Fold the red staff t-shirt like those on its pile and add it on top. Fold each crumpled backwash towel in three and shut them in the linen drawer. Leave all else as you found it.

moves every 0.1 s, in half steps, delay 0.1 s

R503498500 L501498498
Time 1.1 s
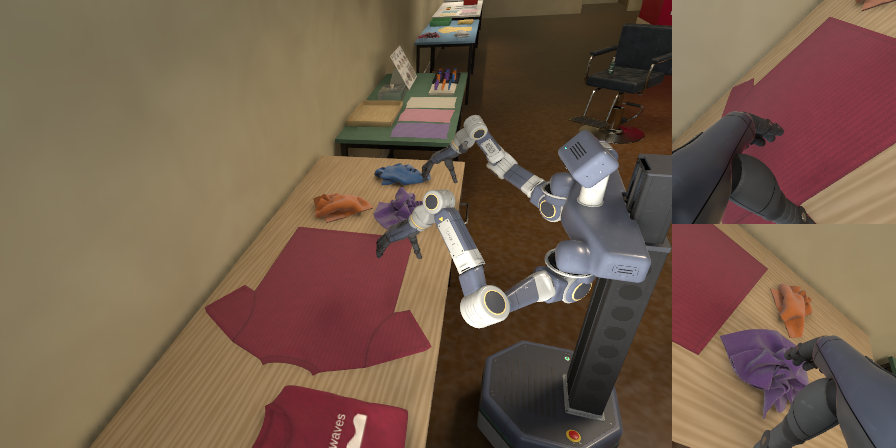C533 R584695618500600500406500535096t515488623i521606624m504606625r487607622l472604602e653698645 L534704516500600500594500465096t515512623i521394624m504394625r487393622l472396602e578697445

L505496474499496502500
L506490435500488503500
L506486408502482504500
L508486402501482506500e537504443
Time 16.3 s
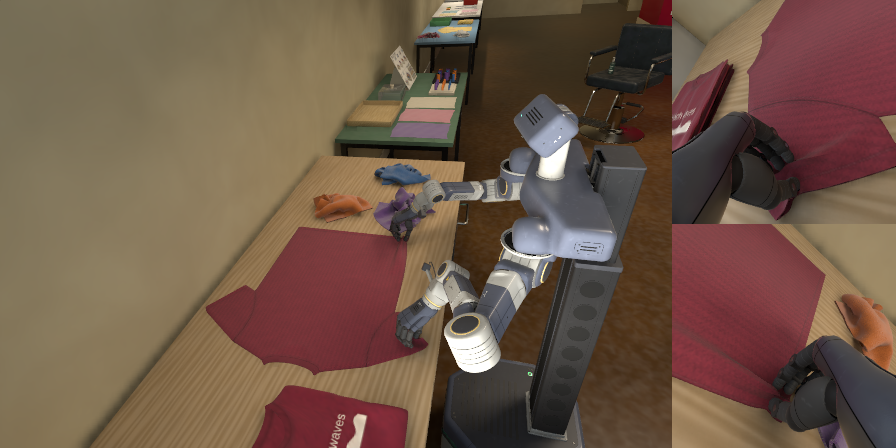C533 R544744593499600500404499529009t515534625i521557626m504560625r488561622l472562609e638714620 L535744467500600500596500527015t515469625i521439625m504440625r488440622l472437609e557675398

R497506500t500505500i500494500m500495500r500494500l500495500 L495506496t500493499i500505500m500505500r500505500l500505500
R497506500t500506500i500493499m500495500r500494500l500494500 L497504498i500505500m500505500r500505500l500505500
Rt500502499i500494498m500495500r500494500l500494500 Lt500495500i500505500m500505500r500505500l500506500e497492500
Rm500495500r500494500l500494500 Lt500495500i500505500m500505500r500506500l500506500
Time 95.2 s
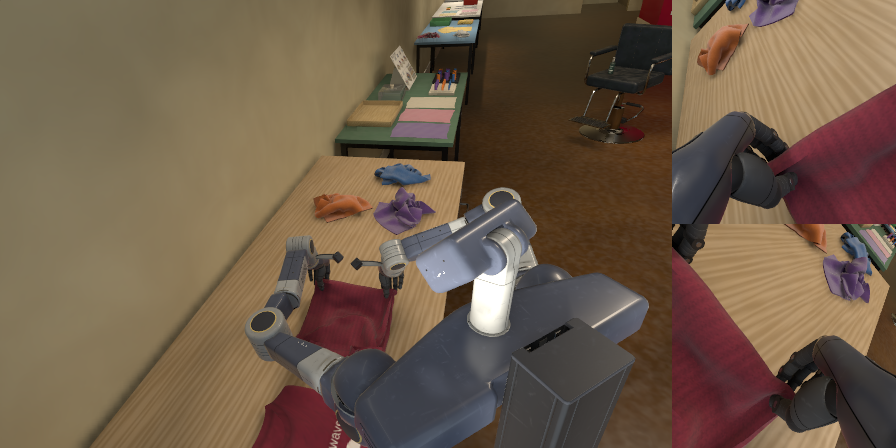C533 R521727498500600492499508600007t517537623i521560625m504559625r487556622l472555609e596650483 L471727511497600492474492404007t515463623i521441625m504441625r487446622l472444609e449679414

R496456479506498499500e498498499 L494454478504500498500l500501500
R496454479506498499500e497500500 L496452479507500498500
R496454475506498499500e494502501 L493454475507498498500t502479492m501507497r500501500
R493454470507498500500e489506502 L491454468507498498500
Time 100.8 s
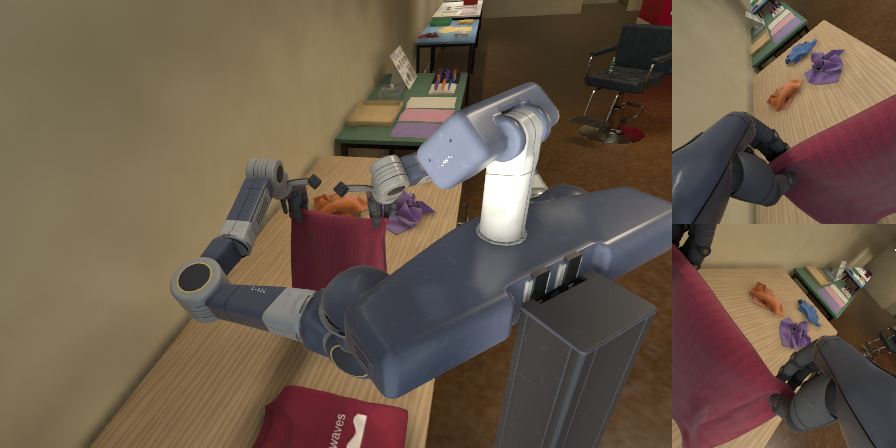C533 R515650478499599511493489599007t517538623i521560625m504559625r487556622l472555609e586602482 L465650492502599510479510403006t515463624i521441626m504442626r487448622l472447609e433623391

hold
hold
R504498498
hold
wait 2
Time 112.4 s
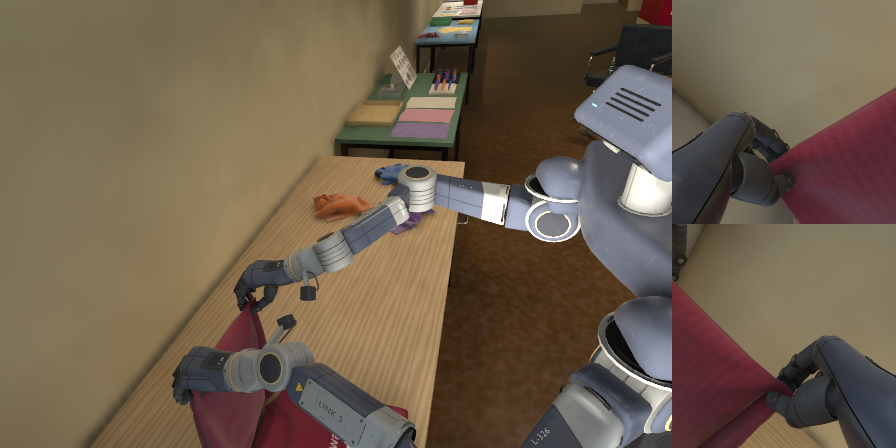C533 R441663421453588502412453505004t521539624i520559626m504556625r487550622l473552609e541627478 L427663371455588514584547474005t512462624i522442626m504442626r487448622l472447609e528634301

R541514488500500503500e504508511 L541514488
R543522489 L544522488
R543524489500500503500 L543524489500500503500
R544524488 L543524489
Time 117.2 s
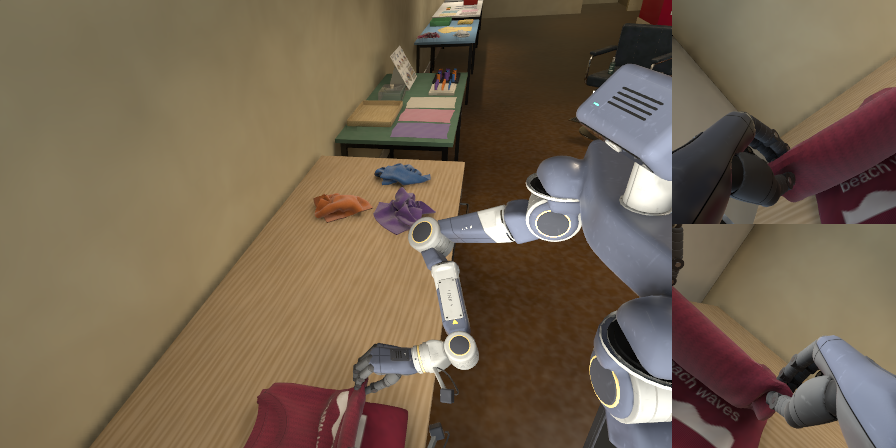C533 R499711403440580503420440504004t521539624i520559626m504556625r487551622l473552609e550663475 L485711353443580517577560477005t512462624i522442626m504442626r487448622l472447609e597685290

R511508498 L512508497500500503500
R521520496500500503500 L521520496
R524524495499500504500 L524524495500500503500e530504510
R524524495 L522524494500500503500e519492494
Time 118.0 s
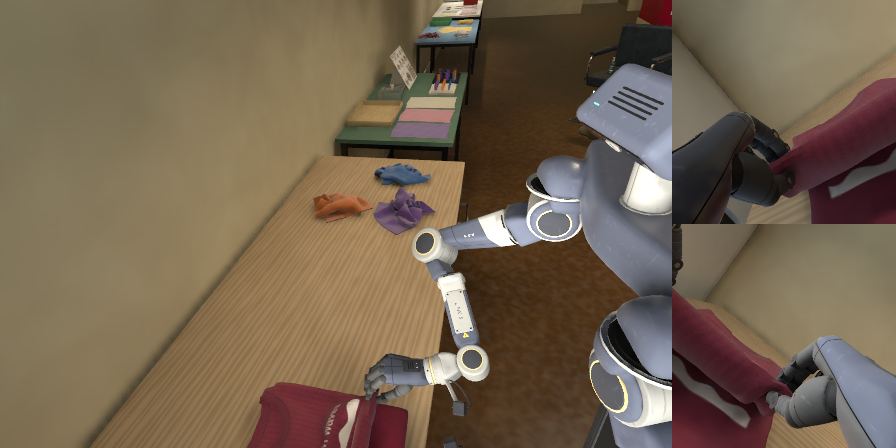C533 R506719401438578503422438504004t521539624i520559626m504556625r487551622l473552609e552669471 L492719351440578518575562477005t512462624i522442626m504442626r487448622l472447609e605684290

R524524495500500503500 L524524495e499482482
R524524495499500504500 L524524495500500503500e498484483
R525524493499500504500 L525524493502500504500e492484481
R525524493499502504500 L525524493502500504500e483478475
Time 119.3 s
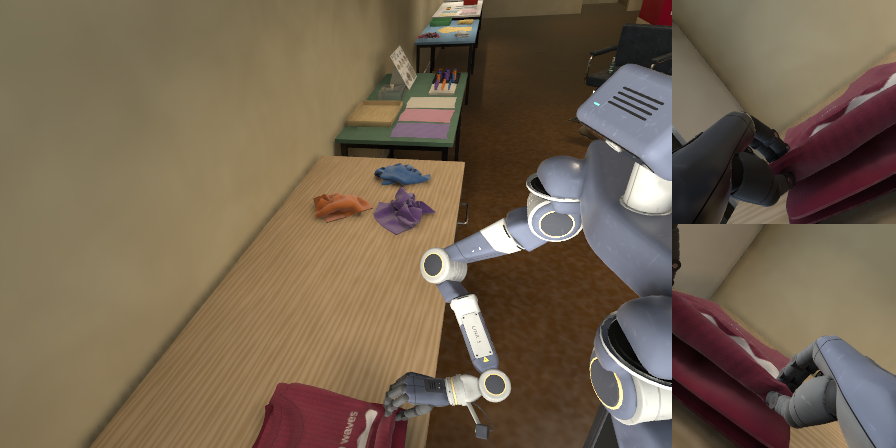C533 R516731398433575504426433504004t521539624i520559626m504556625r487551622l473552609e556678464 L502730348436574520571567478006t512463624i522442626m504442626r487448622l472447609e599675280

R512504501499500504500 L510504497
R514506501501500506500 L511506496502500504500e515506506
R513506500499500504500 L508504496501500506500e537520520
R510502500e509510502 L507502498e533516519
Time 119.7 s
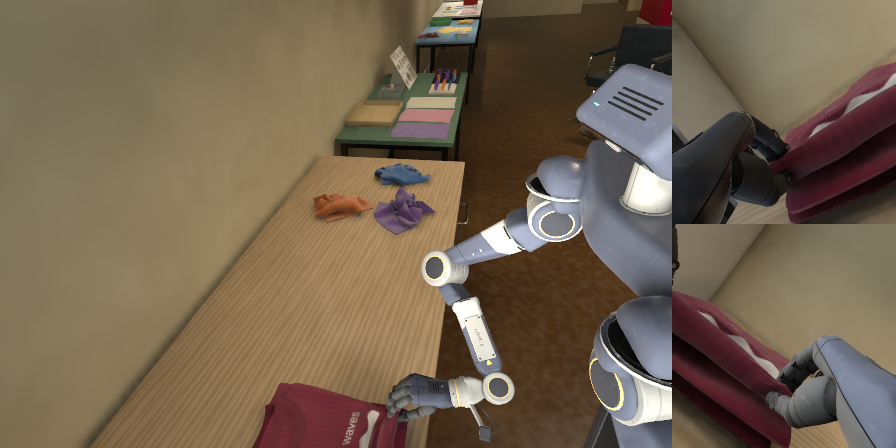C533 R517732397431573504428431504004t521538624i520559626m504556625r487551622l473552609e557679463 L503731347434572520569569479006t512463624i522442626m504441626r487448622l472447609e600675280

Le513506510
hold
hold
R499498502 L500498500m501509496
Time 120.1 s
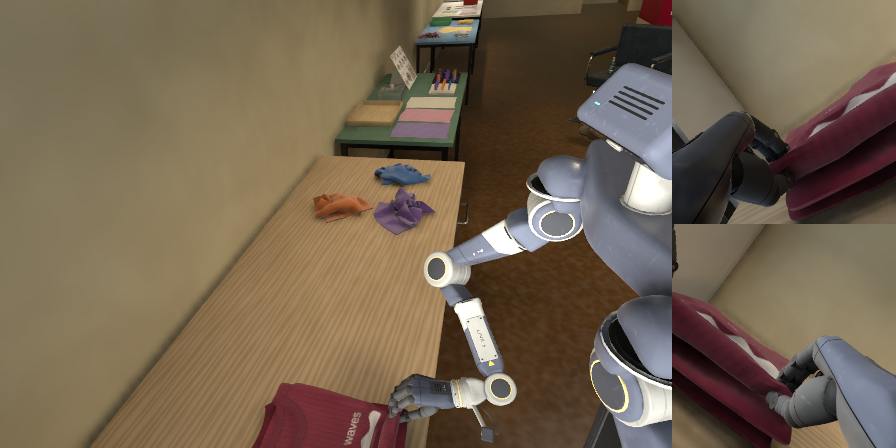C533 R518732397431572504428431504004t521538624i520559626m504556625r487551622l473552609e558680463 L503732347433572520568570479006t512463624i522442626m504441626r487448622l472447609e604677283

R499496502t496511495i501491496m500500498r500506501l498506501 L499496502t504488495i499506497m500503497r500495500l499494501e488496493
R499496502t494493499i501506499m500512500r500512501l498518501 L499494502t503506500i499492500m500491499r500488500l497485501e483494490
R497496500t494481500i501515499m500517500r500522500l499521500 L497494500t503518501i499483500m500486499r500476500l500479500e486494492
R496494502t494479501i500517500m500517500r501517500l501517499 L496494502t502521501i500482500m500484500r500480499e486494495
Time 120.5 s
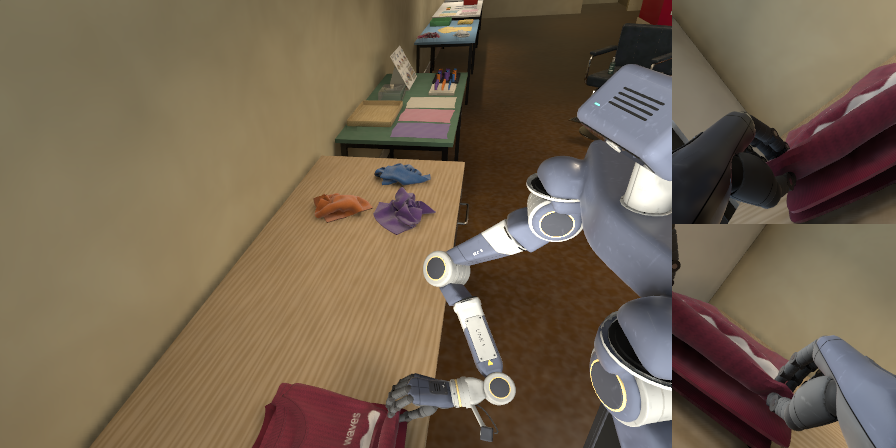C533 R517731397431572504428431504012t519535623i521562625m504562625r487559622l471562611e558680463 L503731347433572520569570479013t514465623i521438625m504437625r487441622l470438610e602676281

R496494502t497481501i500515500m500512500r501510499l501509499 L498494503t500518500l501490499e485494494
R499494502t499492500i500505500m500505500r500507499l501507499 L499494504t500507500i500495500m500495500r500495499l501493499e483494492
R499496502t499494500 L499496504t500505500i500499500r500498500e485494494
R496496502t500495500i500498500r500504500 L498496503i500501500l501497500e485494494
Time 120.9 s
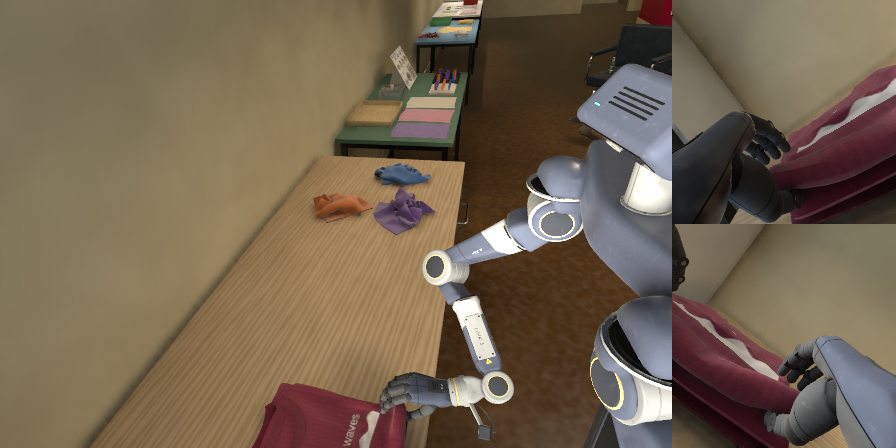C533 R516730397431572504428431504044t515518624i521578625m504577625r488574621l472577609e557679464 L502730347433572520569570479045t515483624i521423625m504423625r487424621l472423609e599675280

R496496502 L498494503e485494494
R497496500 L498494503e483494492
R497494500t500499500 L498494503t500499500e485494494
Lt500498500e491496496
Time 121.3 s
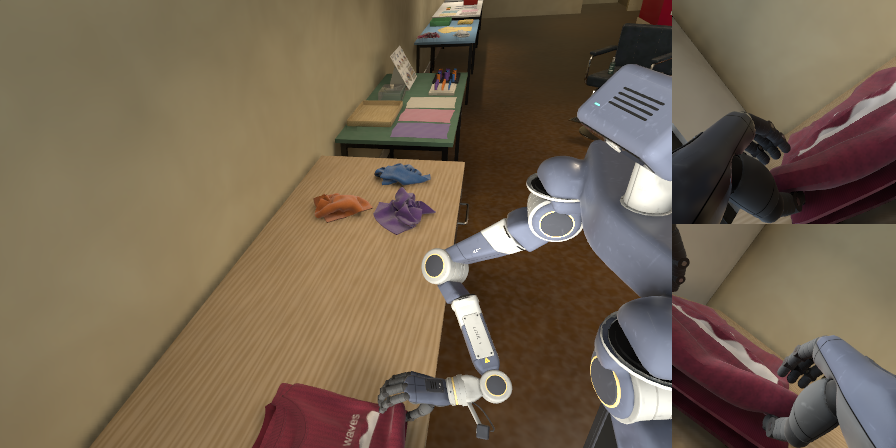C533 R515729397431572504428431504047t515514624i521576625m504577625r488577622l472578609e557679464 L501729348433572520569570479046t515485624i521424625m504423625r487423621l472421609e596673278

Rt500502500
Rt500503500
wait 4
L500500503
hold
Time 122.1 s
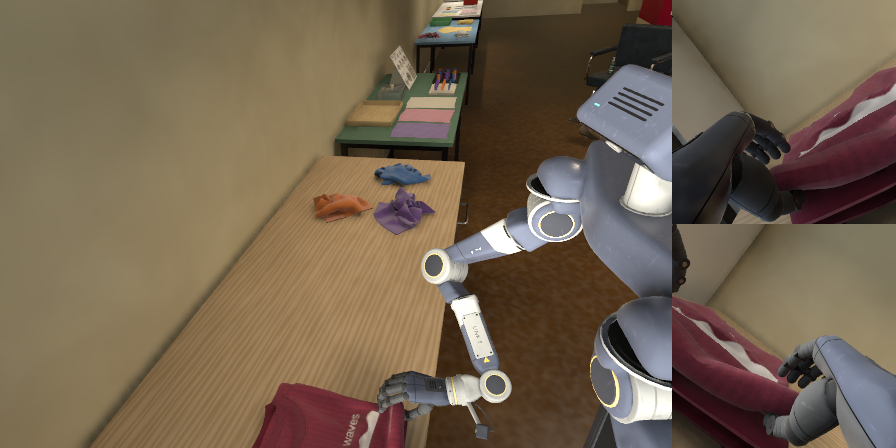C533 R515729397431572504428431504045t515517624i521576625m504577625r488577622l472578609e557679464 L501729348433572520569570479044t515483624i521424625m504423625r487423621l472421609e595673278

hold
hold
B496501500
B484503500
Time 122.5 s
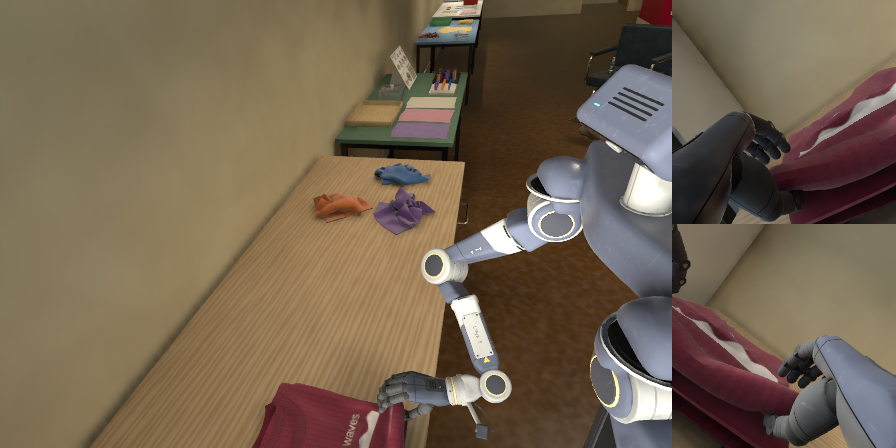C533 R515729397431572504428431504045t515517624i521576625m504577625r488577622l472578609e557679464 L501729348433572520569570479044t515483624i521424625m504423625r487423621l472421609e594673278

R504498501 B469505500
B461506500
B464506500
B476504500
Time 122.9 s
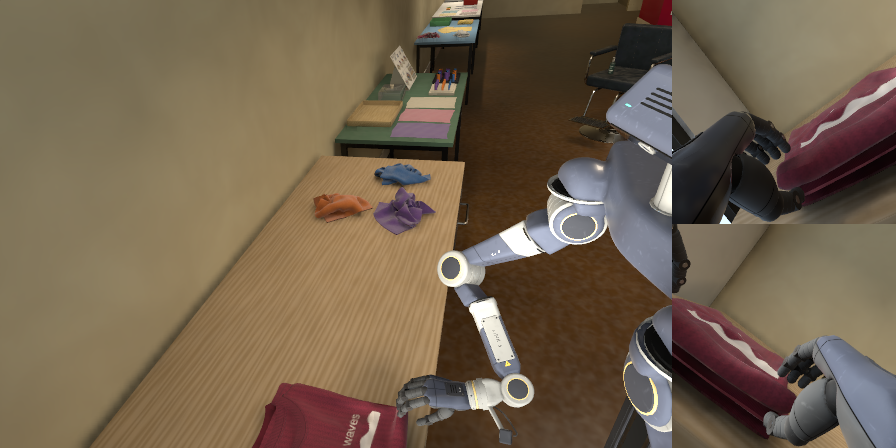C533 R529729393431572504428431504044t515517624i521576625m504577625r488577622l472578609e568679461 L514729344433572520568570479044t515482624i521424625m504423625r487423621l472421609e606673275

hold
L484508505500500497500
L485506506
hold
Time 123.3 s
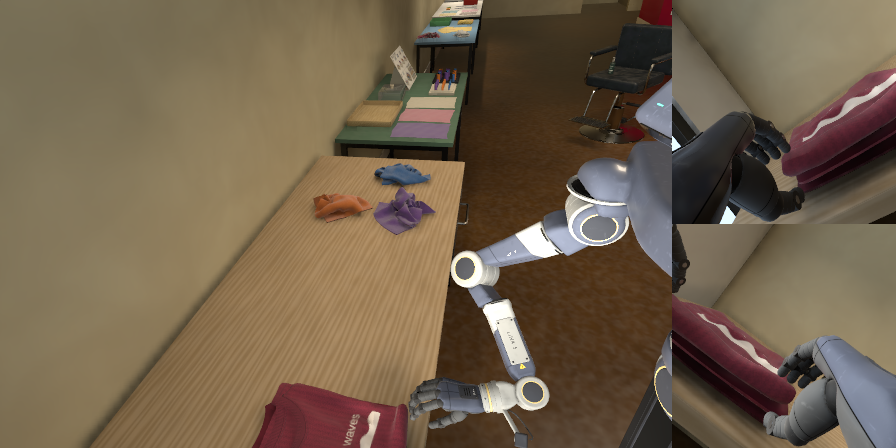C533 R531729392431572504428431504044t515517624i521576625m504577625r488577622l472578609e574679459 L517729343434572520569569479044t515482624i521424625m504423625r487423621l472421609e611673273

L511494498
hold
hold
hold
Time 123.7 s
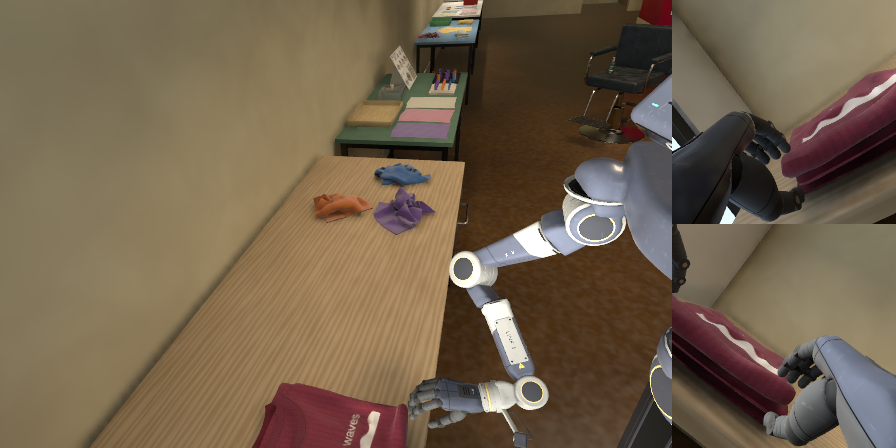C533 R532729392431572504428431504044t515517624i521576625m504577625r488577622l472578609e573679459 L518729343433572520569570479044t515482624i521424625m504423625r487423621l472421609e611673273

hold
hold
R502480507499500492500 L502478507496500492500e496490492
R504460511499502482500 L502460514495500484500e489478484
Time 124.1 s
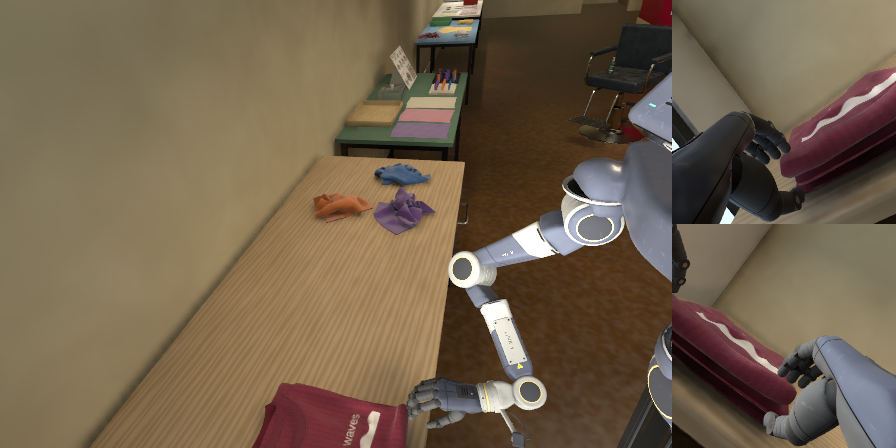C533 R531729392432573504427432504044t515517624i521576625m504577625r488577622l472578609e573679459 L517729343434573520570569479044t515482624i521424625m504423625r487423621l472421609e611673273

R499454514500502480500 L500452520494500481500e479476484
R499456514500502480500 L497454520494500481500
R499456514498502479500 L497456520493500480500
R498454516498502479500 L497454520494500478500e433456483
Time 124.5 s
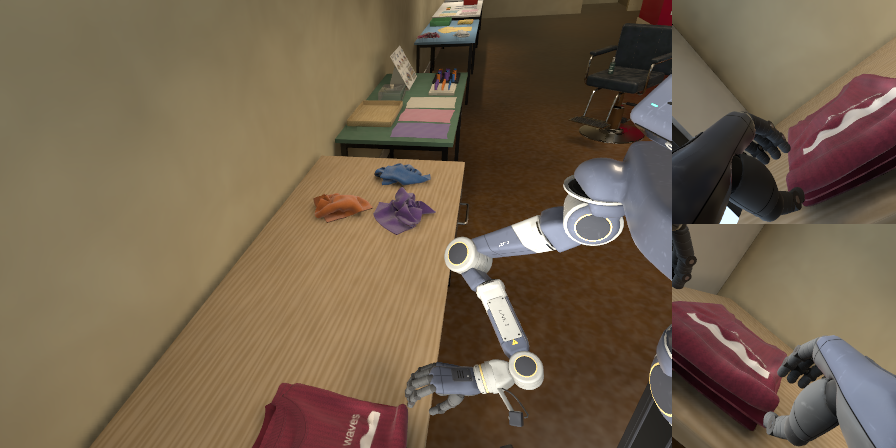C533 R532719395444583504417444506044t515517624i521576625m504577625r488577622l472578609e572674466 L517719346446582517579557476044t515482624i521424625m504423625r487423621l472421609e607668269

R496450532497506480500 L495452526496496479500
R494448548496512479500e507470545 L491448533496490479500
R491448556497514478500 L487448538495488476500
R490448557497516478500 L486448539495488476500
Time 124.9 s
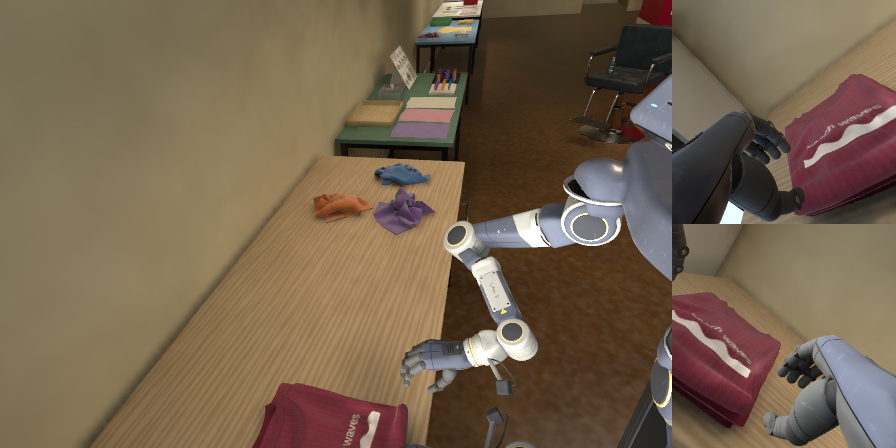C533 R531709403459591505410458512044t515517624i521576625m504577625r488577622l472578609e572668474 L515709352459591511588542478044t515482624i521424625m504423625r487423621l472421609e589658268

R493446557496516479500 L487448538494490478500e402458534
R493446557496514479500 L487448535494490478500
R491446556497514478500e512474534 L487446535495488476500
R493450552496514479500e508474526 L489450534496488479500
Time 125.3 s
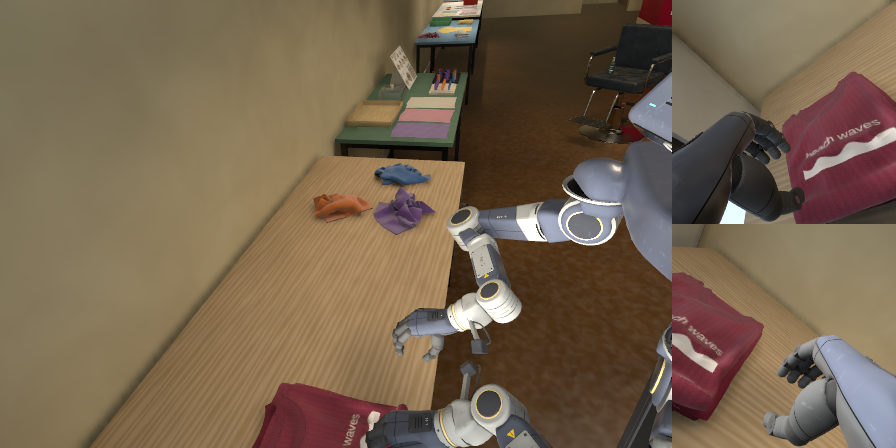C533 R529698415475597505406475524044t515517624i521576625m504577625r488577622l472578609e576663483 L512698360475597504595525484044t515482624i521424625m504423625r487423621l472421609e568649274

R497470530497508488500 L496470522497494488500
R500490510 L500490507
R503498500
hold
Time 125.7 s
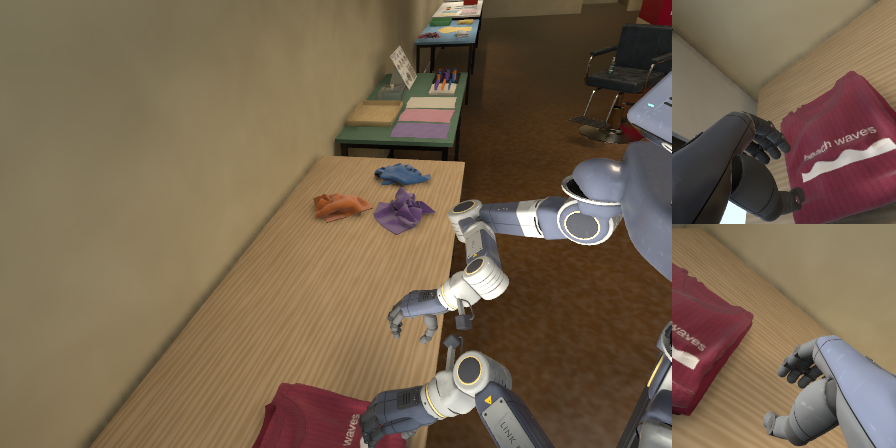C533 R528692421483599504406483529044t515517624i521576625m504577625r488577622l472578609e577660487 L511692364483599502598517487044t515482624i521424625m504423625r487423621l472421609e558644281

hold
hold
hold
R503502500
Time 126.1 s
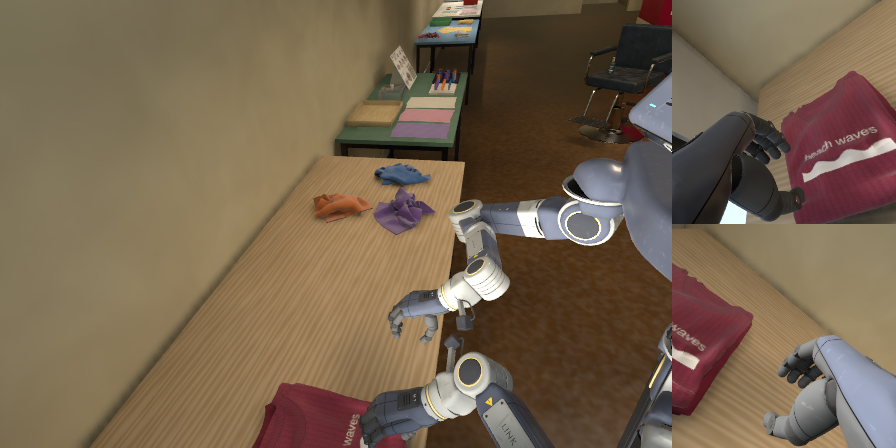C533 R528692421483598505406482529044t515517624i521576625m504577625r488577622l472578609e577660487 L511692363483598502598517487044t515482624i521424625m504423625r487423621l472421609e558644281

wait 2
R503498500
hold
R503504500 L503504500
R502516501e498516499 L503516500e499516502
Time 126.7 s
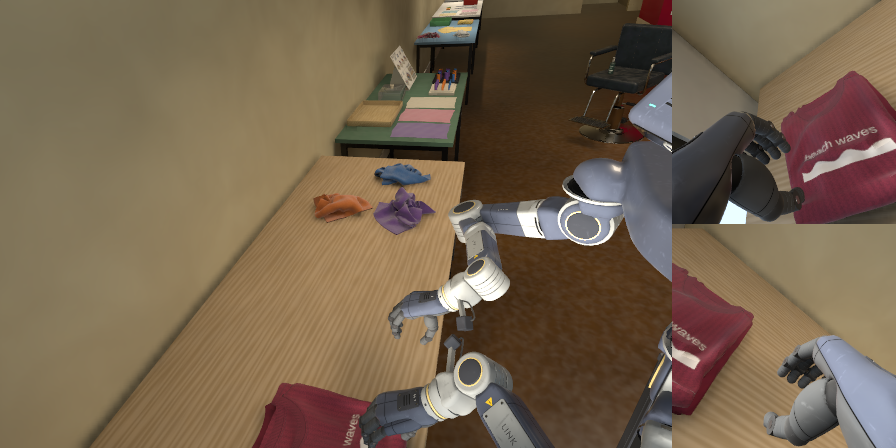C533 R529693421483598505406482529044t515517624i521576625m504577625r488577622l472578609e577660487 L511692363483598502598518487044t515482624i521424625m504423625r487423621l472421609e558645281

R502532501e497534498 L502532501e499534502
R502544501e500546497 L502544501e499546502
R501548498e501548498 L502548501e502548501
R503546500e501544498 L503546500e500546500
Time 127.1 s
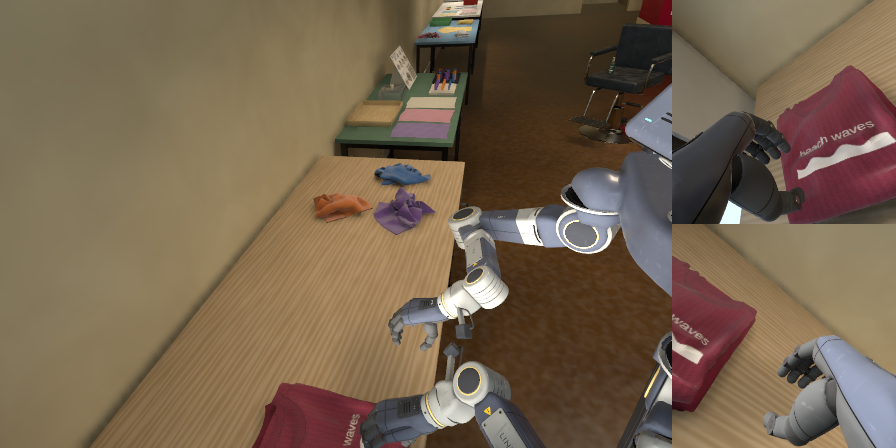C533 R529699421483598505406482529044t515517624i521576625m504577625r488577622l472578609e577666487 L511699363483598502598518487044t515482624i521424625m504423625r487423621l472421609e558651281

R502534501e497538498 L503534500e499538502
R502518501e497522498 L503518500
Re500508500
R503500500500500500500
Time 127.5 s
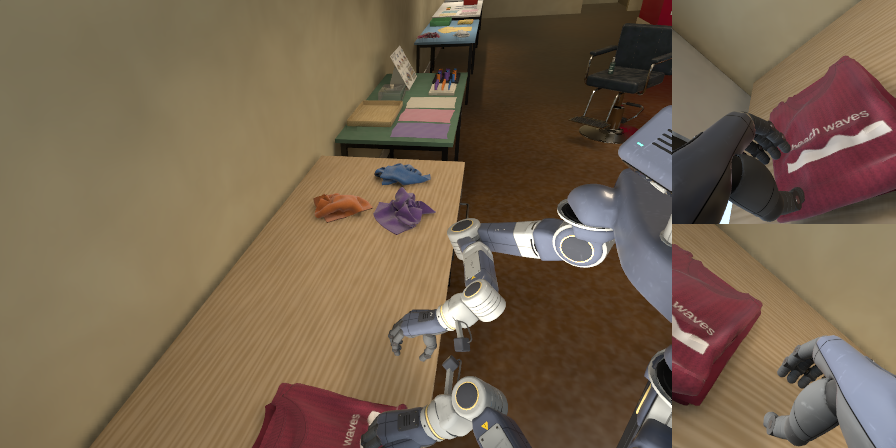C533 R528707421483598505406482529044t515517624i521576625m504577625r488577622l472578609e577674487 L511707363483598502598517487044t515482624i521424625m504423625r487423621l472421609e558659281

hold
hold
hold
B500499500
B500495500
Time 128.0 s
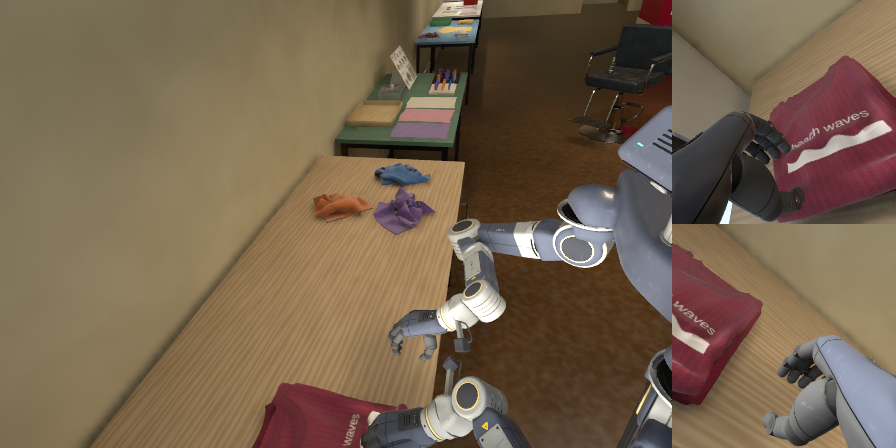C533 R528707421483598505406483529044t515517624i521576625m504577625r488577622l472578609e577674487 L511707363483598502598518487044t515482624i521424625m504423625r487423621l472421609e559659281

B499489500
L504498505 B499482501
B499477501
B500472501
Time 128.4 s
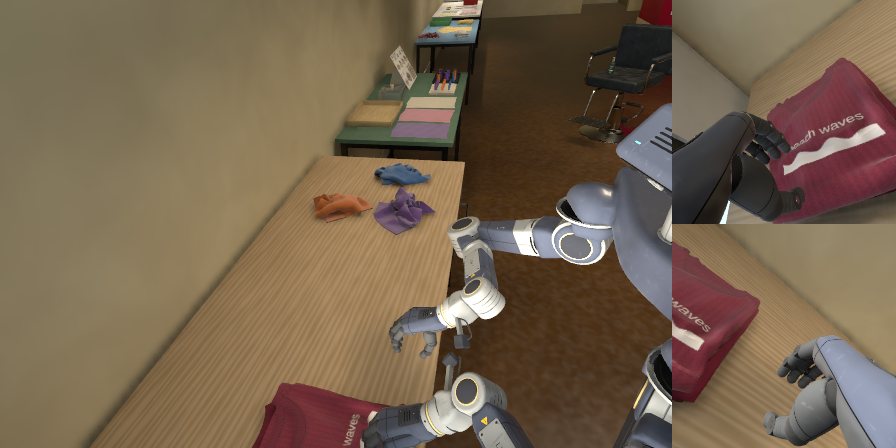C533 R529707424483598505406483529044t515517624i521576625m504577625r488577622l472578609e578674491 L512707367483598502598517488044t515482624i521424625m504423625r487423621l472421609e559659285

B499467501
B499462501
R503498502 B499458501
B499453502
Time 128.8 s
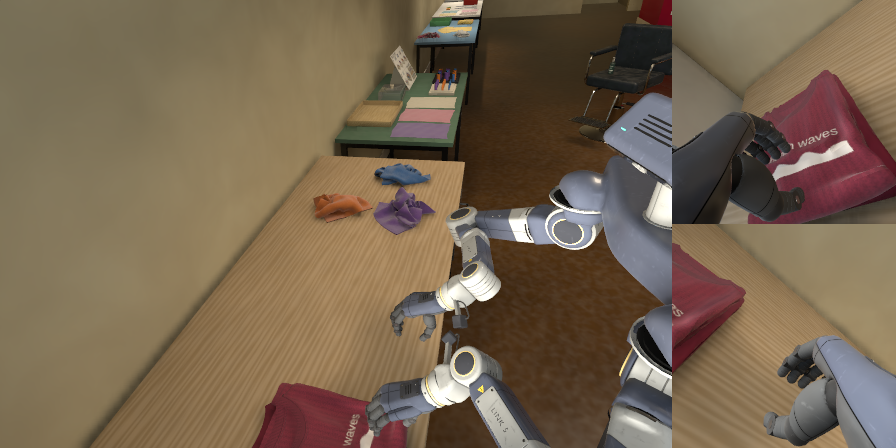C533 R531707438483598505406483529044t515517624i521576625m504577625r488577622l472578609e580674505 L514707381483598502598517488044t515482624i521424625m504423625r487423621l472421609e562659299

B498449502
B498445502
B498441501
B498438502
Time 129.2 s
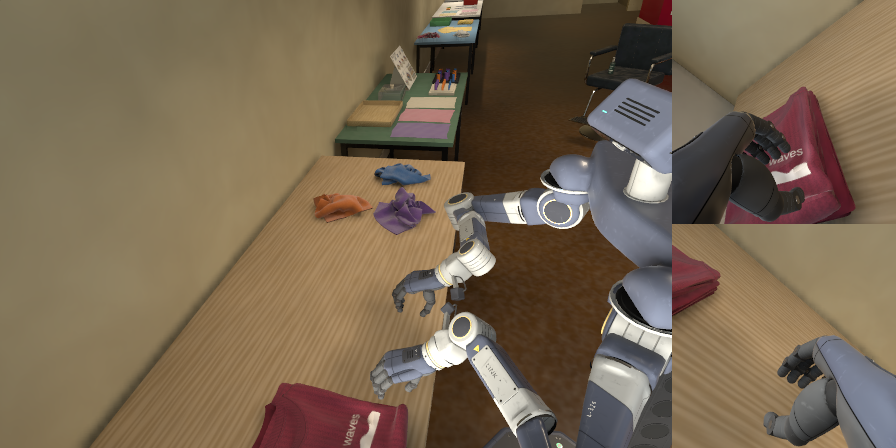C533 R535707460483598505406483528044t515517624i521576625m504577625r488577622l472578609e583674527 L518707402483598502598518488044t515482624i521424625m504423625r487423621l472421609e566659320

B498436502
B498433502
B498431502
B498429503
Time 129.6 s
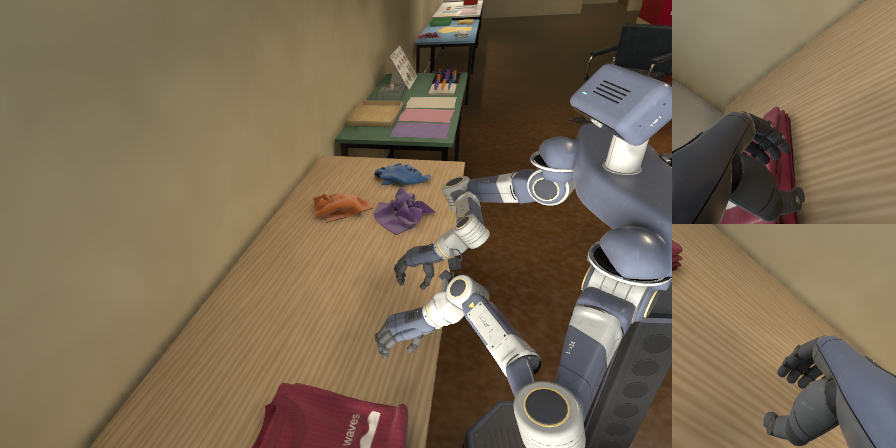C533 R539707487483598505405483528044t515517624i521576625m504577625r488577622l472578609e587674554 L522707430483598502598518489044t515482624i521424625m504423625r487423621l472421609e571659348

B498428502
B498428502
B498428502
B498427503
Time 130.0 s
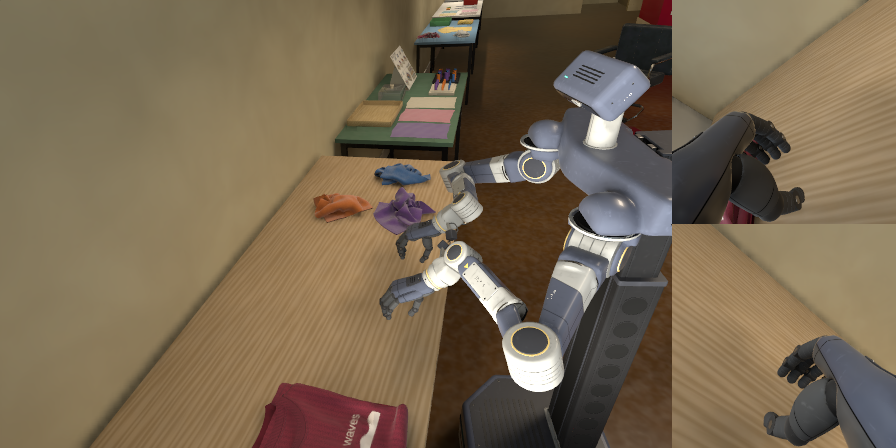C533 R544707518483598504405483527044t515517624i521576625m504577625r488577622l472578609e591674585 L527707460483598501598518489044t515482624i521424625m504423625r487423621l472421609e577659379

B498428503
B498429502
B498431502
B499433502
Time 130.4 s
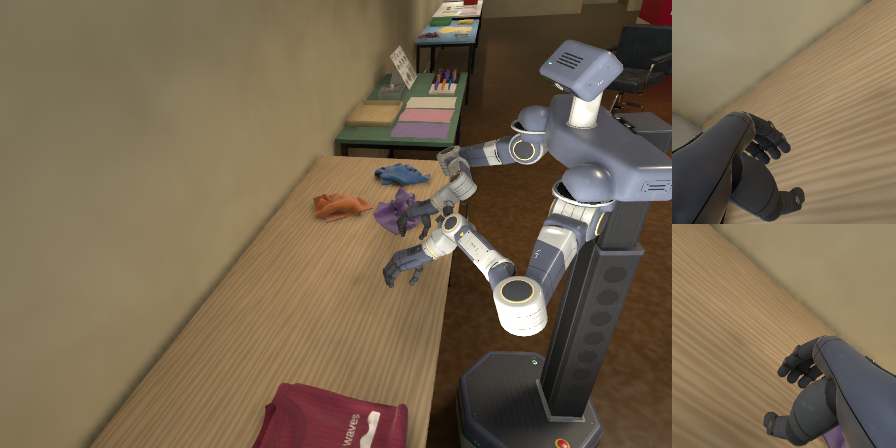C533 R548707549483598504405483526044t515517624i521576625m504577625r488577622l472578609e595674616 L532707491483598501598518490044t515482624i521424625m504423625r487423621l472421609e582659410

B499435502
B498437502
B498440502
B498444502
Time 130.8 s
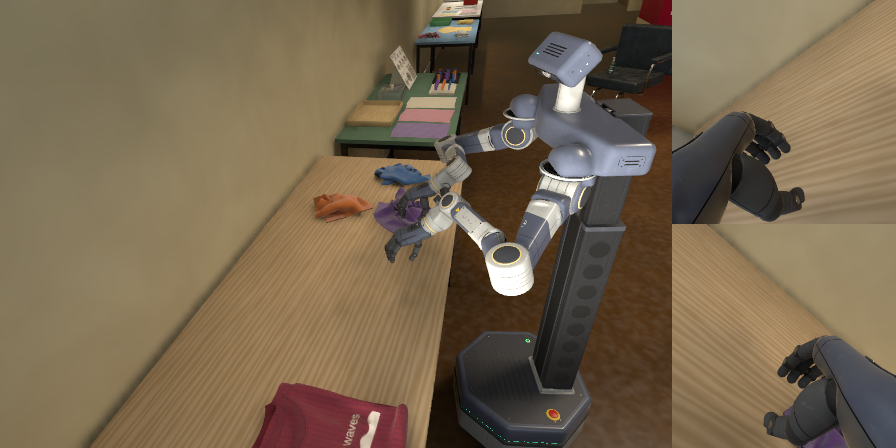C533 R551707577483598504405483525044t515517624i521576625m504577625r488577622l472578609e598674644 L536707519483598501598517491044t515482624i521424625m504423625r487423621l472421609e587659438

B498448502
B499452501
B499456501
B499461501
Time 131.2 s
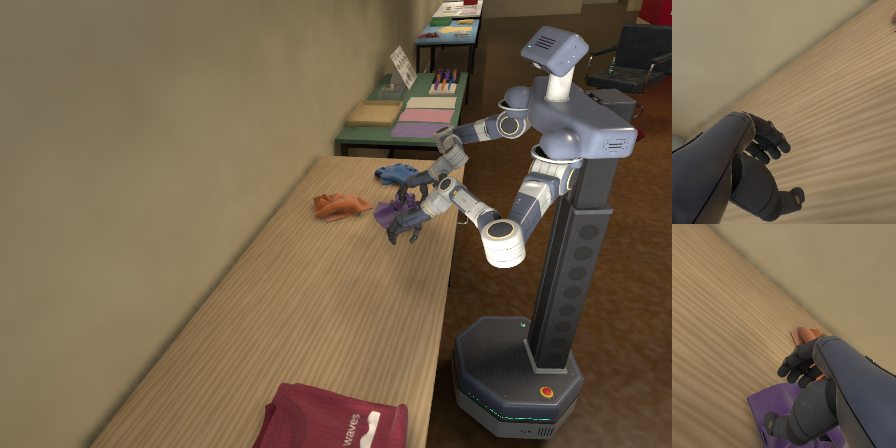C533 R555707600483598504405483525044t515517624i521576625m504577625r488577622l472578609e600674667 L539707542482598501598518491044t515482624i521424625m504423625r487423621l472421609e590659461

B499466501
B499471501
B499476501
B500482501
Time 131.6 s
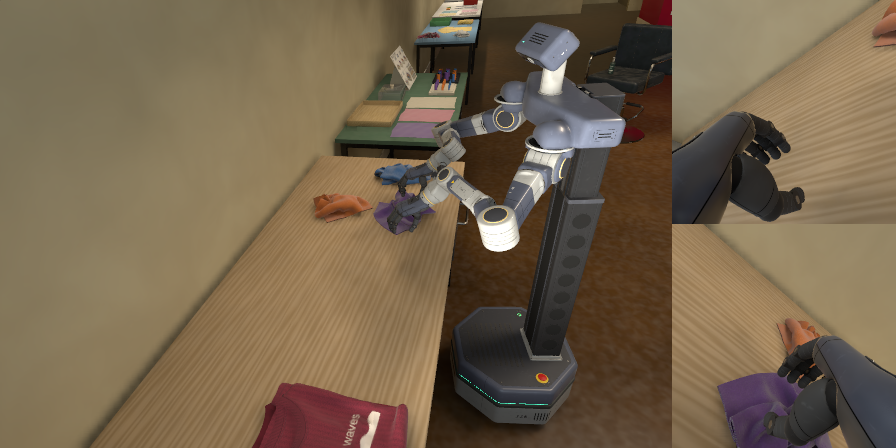C533 R556707615483598504405483525044t515517624i521576625m504577625r488577622l472578609e602674683 L541707557483598501598518492044t515482624i521424625m504423625r487423621l472421609e592659476

B500487501
B500493500
hold
hold
